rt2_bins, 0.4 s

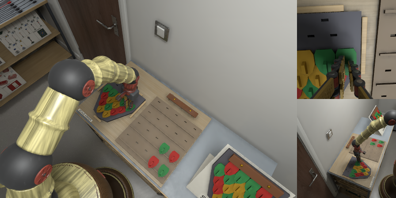R 573 150 53, -14 -1 -99, 1 -100 0, 7. Base. Camera 284 -223 1042, 36 29 -89, 65 -76 2

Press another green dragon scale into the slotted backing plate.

0 127 127 122 128 132 128 255 128 128 128
